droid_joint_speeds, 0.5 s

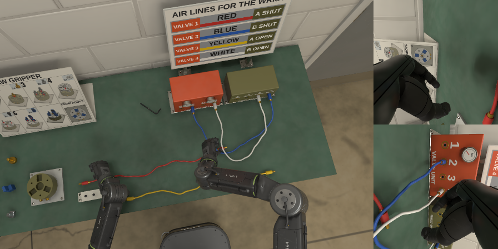R joints 89 23 -123 89 32 -74 58, 607 -172 106, 19 -69 -70, 95 32 -5, 16, tips 12 19 104, 13 60 105, 6 36 62, -8 34 55, -18 33 50. L joints 28 29 -29 92 -9 -77 1, 597 332 105, 8 70 -71, -99 16 5, 16, tips 13 -19 104, 13 -60 105, 5 -36 62, -8 -34 55, -17 -33 50. Torso joints 849. Base. Camera 444 -15 1263, 23 -4 -97, -19 -98 0

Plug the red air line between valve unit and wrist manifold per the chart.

[0.00, 0.02, 0.00, -0.01, 0.00, 0.03, 0.00, 0.80, 0.000, 0.000, 0.000, 0.000, 0.000, 0.000, 0.000, 0.000, 0.000, 0.000, 0.000, 0.000, 0.000, 0.000, 0.000, 0.02, -0.02, -0.01, -0.01, -0.01, -0.01, 0.00, 0.79, 0.000, 0.000, 0.000, 0.000, 0.000, 0.000, 0.000, 0.000, 0.000, 0.000, 0.000, 0.000, 0.000, 0.000, 0.000, 0.000, -0.062, 0.128, -0.001]
